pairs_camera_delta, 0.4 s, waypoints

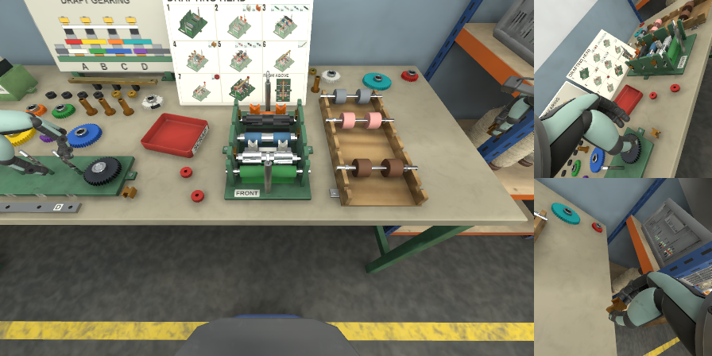R 510 -111 472, 0 56 83, 64 -64 43, 17, tips 13 26 105, 18 55 105, 3 55 105. L -347 -28 346, 0 57 82, -43 74 -51, 25, tips 12 -21 104, 18 -59 106, 3 -59 105. Base. Head 0 42. Camera 460, 0 -56 -83

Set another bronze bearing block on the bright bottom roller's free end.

R: position x=-101 y=-3 z=-14 rotation rx=+0.0 ry=-17.7 rz=-25.7 grip=-15 thumb thumb_x=+1 thumb_y=+11 thumb_z=-3 index index_x=+0 index_y=-7 index_z=-2 middle middle_x=+0 middle_y=-4 middle_z=-1 | L: position x=+0 y=+0 z=+0 grip=+1 thumb thumb_x=+0 thumb_y=+0 thumb_z=+0 index index_x=+0 index_y=+0 index_z=+0 middle middle_x=+0 middle_y=+1 middle_z=+0 | base forward=+0 left=+0 turn_left=+0.0 | head pan=-0.1 tilt=-0.1
